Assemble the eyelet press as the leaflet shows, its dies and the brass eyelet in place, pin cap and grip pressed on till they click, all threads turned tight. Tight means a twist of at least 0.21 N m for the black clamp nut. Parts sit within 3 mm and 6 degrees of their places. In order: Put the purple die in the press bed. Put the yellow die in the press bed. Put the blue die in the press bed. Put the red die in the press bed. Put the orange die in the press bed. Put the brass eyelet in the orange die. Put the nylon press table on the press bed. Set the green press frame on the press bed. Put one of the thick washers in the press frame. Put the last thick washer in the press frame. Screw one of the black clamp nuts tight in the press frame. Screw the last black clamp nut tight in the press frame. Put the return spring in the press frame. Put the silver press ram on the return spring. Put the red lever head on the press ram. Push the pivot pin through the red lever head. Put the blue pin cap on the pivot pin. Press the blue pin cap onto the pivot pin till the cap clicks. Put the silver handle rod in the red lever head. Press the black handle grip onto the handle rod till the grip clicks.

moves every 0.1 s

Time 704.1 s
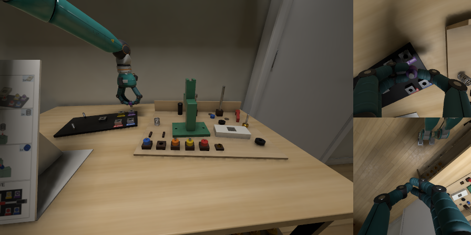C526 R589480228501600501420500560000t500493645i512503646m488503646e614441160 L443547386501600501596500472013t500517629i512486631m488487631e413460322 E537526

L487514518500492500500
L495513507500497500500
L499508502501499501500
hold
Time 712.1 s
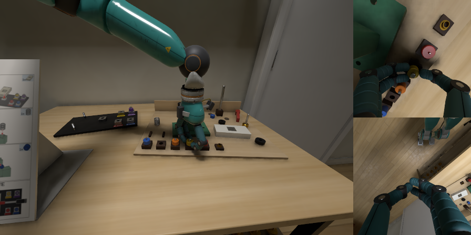C526 R589480228501600501420500560000t500493645i512503646m488503646e614441160 L511558323501600501547501412017t500522630i512488631m488488631e444465328 E537526

Lt500494498i500502498m500502498
Lt500493498
Li500503498m500502498
Lt500495498i500504498m500504498
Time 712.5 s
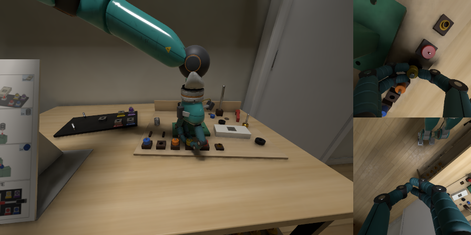C526 R589480228501600501420500560000t500493645i512503646m488503646e614441160 L511558323501600501547501412014t500518629i512487630m488487630e444465328 E537526

Li500505498m500505498
hold
hold
L500493501
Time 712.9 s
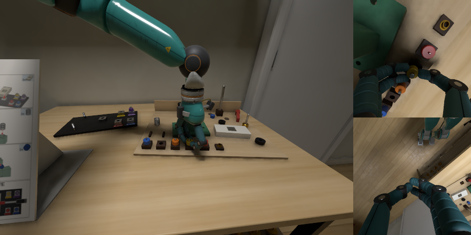C526 R589480228501600501420500560000t500493645i512503646m488503646e614441160 L511557323501600501547501412014t500518629i512487631m488488631e444465328 E537526

L500484501t500495498
L498473502i500505497
L493467505m500505497
L480475516i500506497e476482497
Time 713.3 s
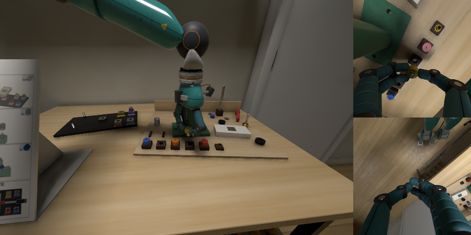C526 R589480228501600501420500560000t500493645i512503646m488503646e614441160 L508546325501600501547501412013t500518629i512487631m488488631e440459328 E537526

L466490527t500494498m500506497e467488496
L459498532499499500500e463493494
L457501533e464496493
L458499534500499500500e467495492
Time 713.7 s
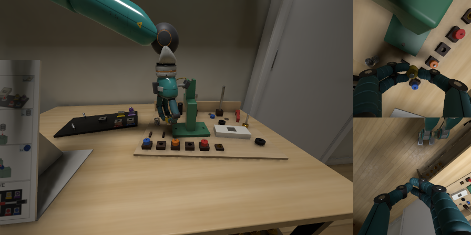C526 R589480228501600501420500560000t500493645i512503646m488503646e614441160 L491545339501600500548500412013t500518629i512487631m488488631e426455325 E537526

L457502532500498501500e469496491
L458500533
L457500533500499500500
L457502533500499500500
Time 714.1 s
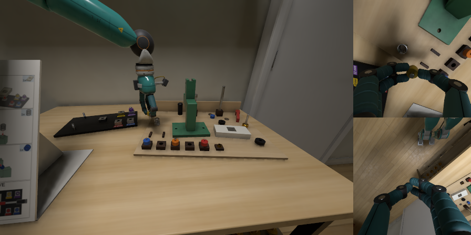C526 R589480228501600501420500560000t500493645i512503646m488503646e614441160 L472545353501600500550500414013t500518629i512487631m488488631e414454321 E537526

L458501533
L458500532500499500500
L458500532500498500500
L457501533501498501500
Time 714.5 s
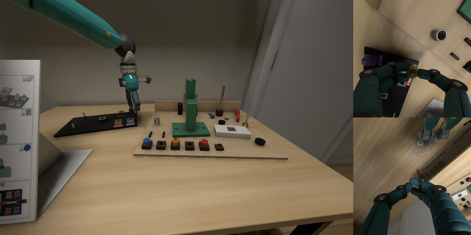C526 R589480228501600501420500560000t500493645i512503646m488503646e614441160 L454545367501600500552500415013t500518629i512487631m488488631e407455318 E537526

L458501533e497502499
L458500533500499500500e501502501
L458501533e502508502
L462506529500499500500e505513504
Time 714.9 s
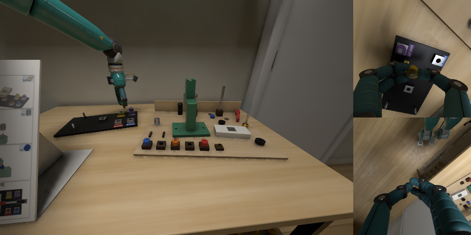C526 R589480228501600501420500560000t500493645i512503646m488503646e614441160 L435546381501600500553500415013t500518629i512487631m488488631e406457318 E537526

L469512524501499501500
L482514515
L493514506
L498508501
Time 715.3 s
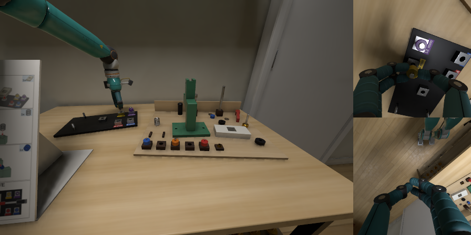C526 R589480228501600501420500560000t500493645i512503646m488503646e614441160 L428552386500600501554500416013t500518629i512487631m488488631e409463320 E537526

hold
hold
L500500500
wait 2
L500501500501500501500
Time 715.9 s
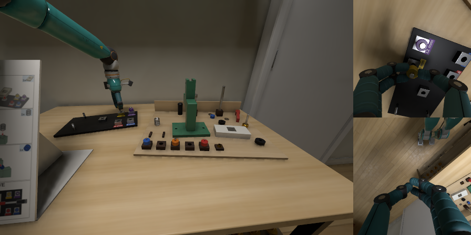C526 R589480228501600501420500560000t500493645i512503646m488503646e614441160 L428552386500600501554501416013t500518629i512487631m488488631e409463320 E537526

L501502500504500503500
L501504499505500503500
L501505499
L500506500
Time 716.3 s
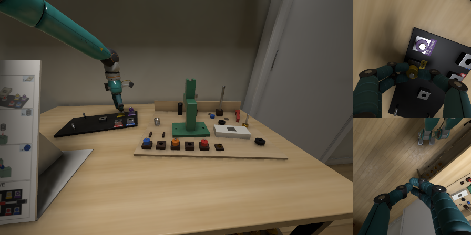C526 R589480228501600501420500560000t500493645i512503646m488503646e614441160 L428554386497600506554507416013t500518629i512487631m488488631e408462320 E537526

L500506500
L500505500
L500505500
L500506500
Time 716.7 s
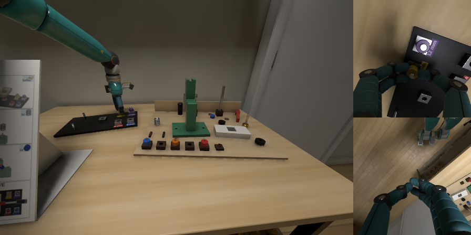C526 R589480228501600501420500560000t500493645i512503646m488503646e614441160 L428556386497600506554507416013t500518629i512487631m488488631e409464320 E537526

L500506500
L500504500
L500500500
hold
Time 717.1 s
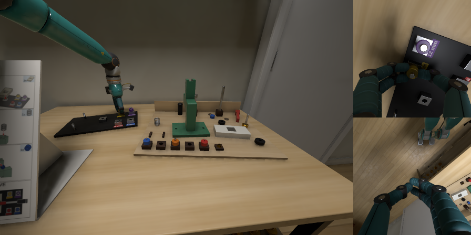C526 R589480228501600501420500560000t500493645i512503646m488503646e614441160 L428557387497600506554507416013t500518629i512487631m488488631e409464320 E537526

hold
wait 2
L500500500
Lt500497499i500504498m500503498
Lt500499500i500501500m500501500
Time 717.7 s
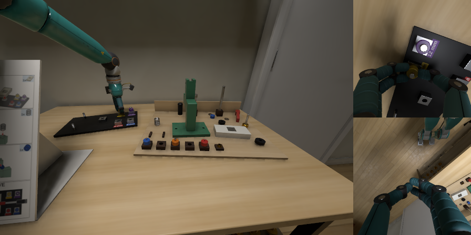C526 R589480228501600501420500560000t500493645i512503646m488503646e614441160 L428557386497600506554507416013t500518629i512487631m488488631e409464320 E537526

Lt500502500i500498500m500498500
Lt500503500i500497500m500497500
Lt500504500i500496500m500496500
Lt500504500i500496500m500496500
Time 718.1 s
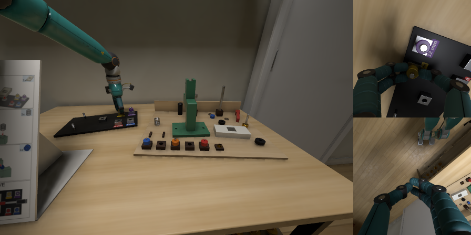C526 R589480228501600501420500560000t500493645i512503646m488503646e614441160 L428557386497600506554507416019t500521629i512484631m488485631e409464320 E537526

Lt500501500i500496500m500495500
Lt500499500
hold
hold
Lt500501500i500498500m500498500
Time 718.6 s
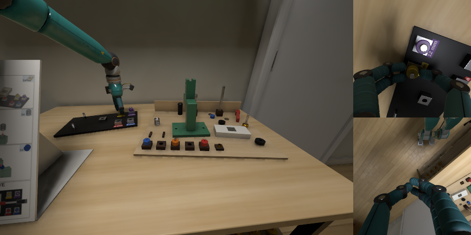C526 R589480228501600501420500560000t500493645i512503646m488503646e614441160 L428557386497600506554507416024t500521629i512480631m488481631e409464320 E537526

L500498500
L500494500
L500488499
L502480497t500503500i500498499m500497499
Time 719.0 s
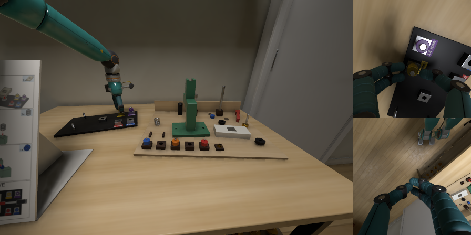C526 R589480228501600501420500560000t500493645i512503646m488503646e614441160 L428554386497600506554507416026t500522629i512479631m488479631e408463320 E537526

L505471494
L511472485t500502500i500498500m500498500
L522485472499501500500
L529497462498502500500
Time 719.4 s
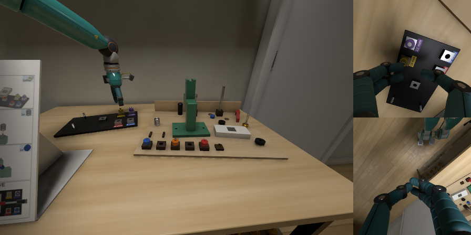C526 R589480228501600501420500560000t500493645i512503646m488503646e614441160 L434544379497600506553507416031t500525629i512477631m488476631e403455316 E537526

L531501460
L531501459498501499500
L531501459498501499500
L531501459498502499500
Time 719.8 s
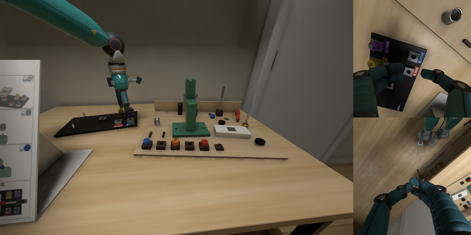C526 R589480228501600501420500560000t500493645i512503646m488503646e614441160 L447545362498600504552505414031t500525629i512477631m488476631e400452314 E537526

L531501459e505495502
L531501460498501500500
L531501460498502500500
L531502459498502499500
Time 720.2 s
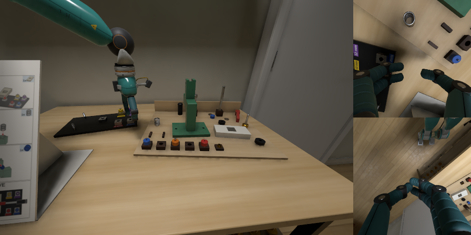C526 R589480228501600501420500560000t500493645i512503646m488503646e614441160 L461545344498600502549503413031t500525629i512477631m488476631e403451315 E537526

L532501459
L530503462499501499500
L527508466498502499500
L519512475
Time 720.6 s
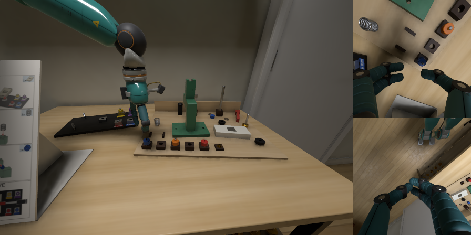C526 R589480228501600501420500560000t500493645i512503646m488503646e614441160 L474547328499600500547501412031t500525629i512477631m488476631e409454319 E537526

L509514487
L502511496
hold
L500501501
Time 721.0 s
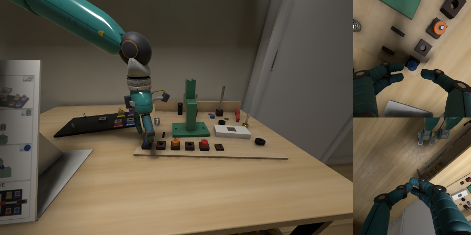C526 R589480228501600501420500560000t500493645i512503646m488503646e614441160 L476551324500600500547500412031t500525629i512477631m488476631e412457321 E537526

hold
hold
hold
L500503500
L500507500501500500500
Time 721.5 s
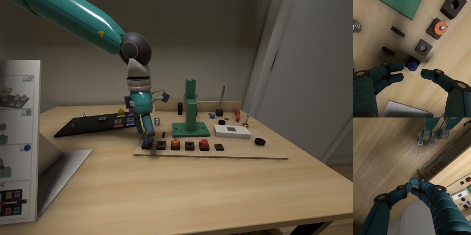C526 R589480228501600501420500560000t500493645i512503646m488503646e614441160 L476552324500600500547500412031t500525629i512477631m488476631e412457321 E537526

L500512500
L500515499e505504503
L500512500
L500507500
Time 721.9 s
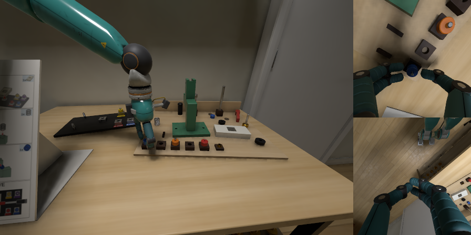C526 R589480228501600501420500560000t500493645i512503646m488503646e614441160 L476557324500600500547500412031t500525629i512477631m488476631e414459322 E537526

L500503500
hold
hold
Lt500495500i500504500m500504500
Lt500494500i500505500m500505500
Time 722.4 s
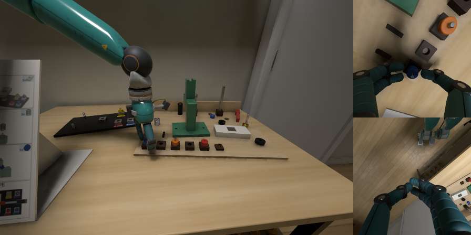C526 R589480228501600501420500560000t500493645i512503646m488503646e614441160 L476558324500600500547501412030t500524629i512477631m488477631e414459322 E537526

Li500505500m500505500
Lt500497500i500505500m500505500
Lt500498500i500505500m500505500
Lt500498500i500505500m500505500
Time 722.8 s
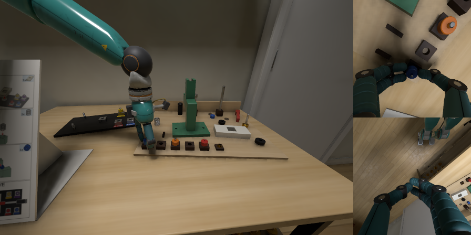C526 R589480228501600501420500560000t500493645i512503646m488503646e614441160 L476558324500600500547501412018t500519629i512483631m488483631e414459322 E537526

Lt500502500i500505500m500505500
Li500505500m500505500
Lt500499499i500501499m500501499
Lt500495497i500501498m500501498
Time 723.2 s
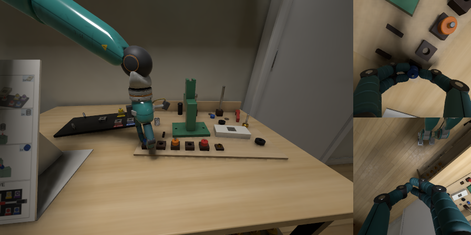C526 R589480228501600501420500560000t500493645i512503646m488503646e614441160 L476558324500600501547501412016t500520629i512488631m488487631e414459322 E537526

Lt500492497i500502498m500502498
Li500503498m500503498
Lt500495499i500504498m500505498
Lt500497499m500504498
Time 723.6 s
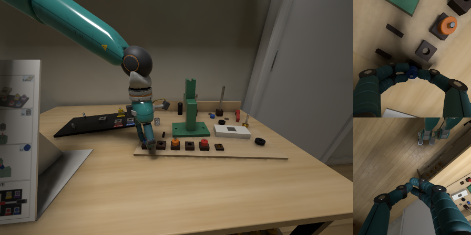C526 R589480228501600501420500560000t500493645i512503646m488503646e614441160 L476558324500600500547501412014t500517628i512487630m488486631e414459322 E537526

hold
Li500504499
hold
L500499500
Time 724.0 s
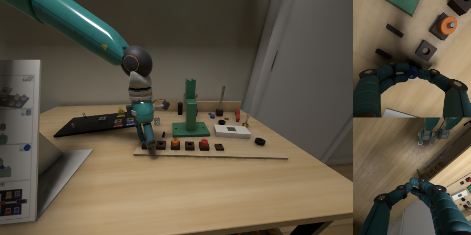C526 R589480228501600501420500560000t500493645i512503646m488503646e614441160 L476558324500600501547501412014t500517629i512487631m488486631e414459322 E537526

L499494501
L499487501
L499476502
L497469504
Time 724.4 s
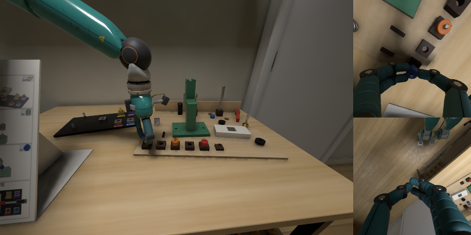C526 R589480228501600501420500560000t500493645i512503646m488503646e614441160 L476552325500600500547501412014t500517629i512487631m488486631e412456321 E537526

L490475516500499500500t500496499i500504498m500505498
L480486530
L474495538500498500500
L472500539500498500500
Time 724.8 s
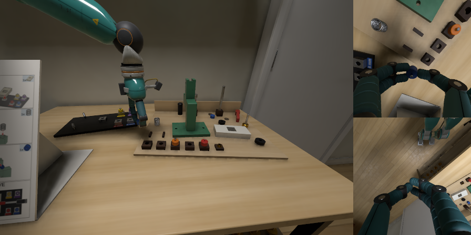C526 R589480228501600501420500560000t500493645i512503646m488503646e614441160 L469545336500600501549501413013t500517629i512487631m488486631e405452317 E537526

L473501540500498500500
L473501540
L473501540500499500500e497499498
L473502539500498500500e500500500
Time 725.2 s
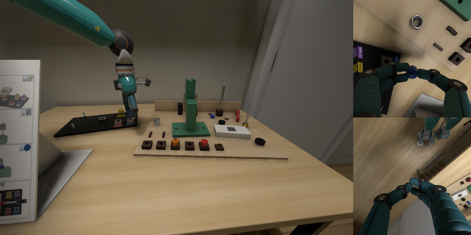C526 R589480228501600501420500560000t500493645i512503646m488503646e614441160 L457545353500600500551500414013t500517629i512487631m488486631e402452315 E537526

L476506535e504503503
L480512529501499501500e505507504
L488513518
L496513506
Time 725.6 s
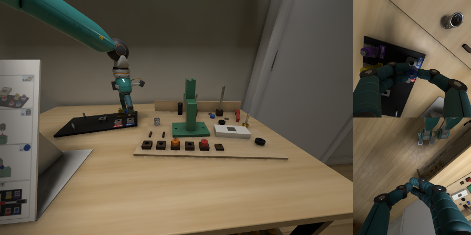C526 R589480228501600501420500560000t500493645i512503646m488503646e614441160 L448549365500600500552500415013t500517629i512487631m488486631e404455317 E537526

L499508501
hold
hold
hold
hold
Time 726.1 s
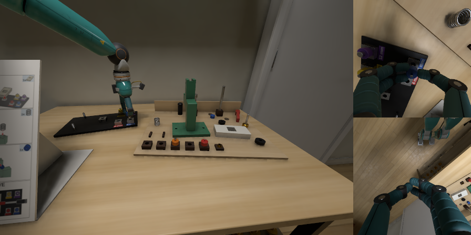C526 R589480228501600501420500560000t500493645i512503646m488503646e614441160 L448551365499600501552501415013t500517629i512487631m488486631e405456317 E537526

L501501500501500500500
L502503500504500501500
L502505500505500502500
L501505500
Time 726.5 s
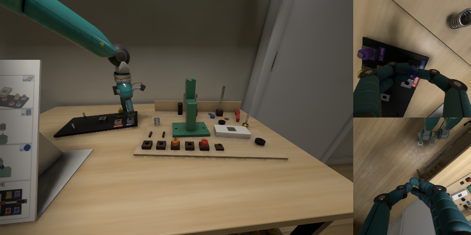C526 R589480228501600501420500560000t500493645i512503646m488503646e614441160 L449553365498600506552506415013t500517629i512487631m488486631e405456317 E537526

L501506500
L500506500
L500506500
L500505500
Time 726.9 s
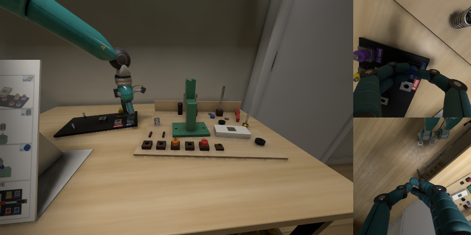C526 R589480228501600501420500560000t500493645i512503646m488503646e614441160 L449556366498600506552506415013t500517629i512487631m488486631e405457318 E537526

L500505500
L500506500
L500505500
L500500500i500504497m500505497
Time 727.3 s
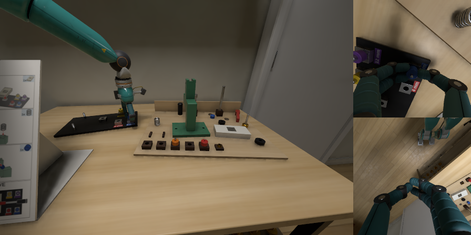C526 R589480228501600501420500560000t500493645i512503646m488503646e614441160 L448557366498600506552506415013t500517629i512487631m488486631e406458318 E537526

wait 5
Li500504498
Lt500499500i500502499m500502499
Lt500501500i500499500m500499500
Lt500502500i500498500m500498500
Lt500503500i500496500m500496500
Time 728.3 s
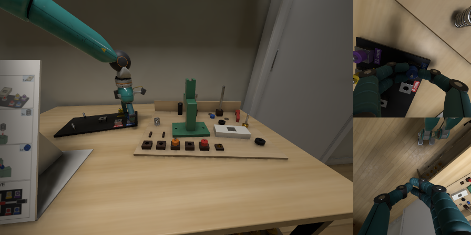C526 R589480228501600501420500560000t500493645i512503646m488503646e614441160 L449557366498600506552506415016t500519629i512486631m488485631e406458318 E537526

Lt500503500
hold
Lt500500501i500497500m500498500
Lt500500501i500497500m500498500
L500499500t500501500i500495500m500497500
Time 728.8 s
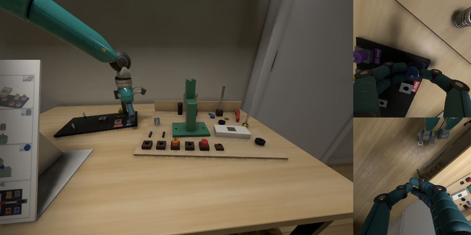C526 R589480228501600501420500560000t500493645i512503646m488503646e614441160 L448557366498600506552506415023t500521630i512482631m488481631e406458318 E537526

L500497500m500497500
L501492499
L501486499t500502500m500498500
L503477496t500503500i500498500m500498500
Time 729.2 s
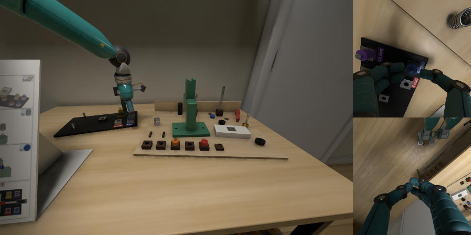C526 R589480228501600501420500560000t500493645i512503646m488503646e614441160 L449552365498600506552506415027t500523629i512478631m488478631e405456317 E537526

L507468493500501500500m500498500
L519474483499503500500
L532487472499505500500
L540496466499506500500
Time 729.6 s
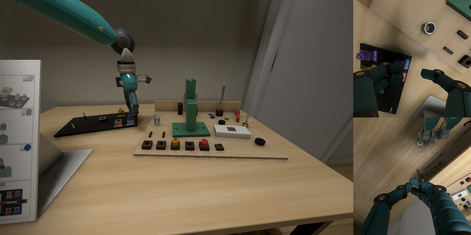C526 R589480228501600501420500560000t500493645i512503646m488503646e614441160 L459543356498600505548506412031t500525629i512477631m488477631e403452316 E537526

L542497465498506500500
L541497465498506500500e520500510
L540497465498506500500e522498510
L540497465498506500500
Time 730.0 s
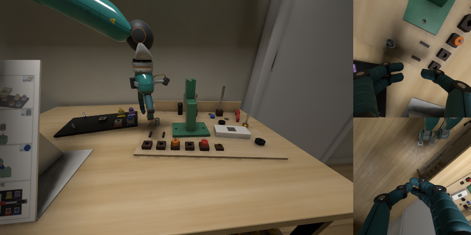C526 R589480228501600501420500560000t500493645i512503646m488503646e614441160 L477542341498600503539503408031t500525629i512477631m488477631e411453320 E537526

L540498466499506500500
L541498466499506499500
L541498465498506499500
L541497465498506499500
